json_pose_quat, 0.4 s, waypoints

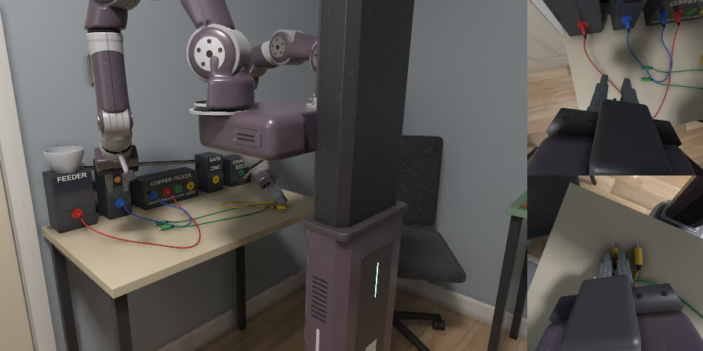R 299 -250 18, -46 -31 -83, -57 82 1, 12. L 395 274 163, 54 -19 -82, -33 -94 0, 27. Base. Camera -561 684 455, 69 -68 -26, -70 -71 0
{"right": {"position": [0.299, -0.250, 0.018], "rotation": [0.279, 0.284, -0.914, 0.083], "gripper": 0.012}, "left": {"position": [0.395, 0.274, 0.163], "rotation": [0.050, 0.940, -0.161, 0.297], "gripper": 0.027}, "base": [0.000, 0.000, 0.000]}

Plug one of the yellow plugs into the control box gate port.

{"right": {"position": [0.298, -0.249, 0.046], "rotation": [0.275, 0.324, -0.900, 0.096], "gripper": 0.000}, "left": {"position": [0.395, 0.274, 0.164]}}
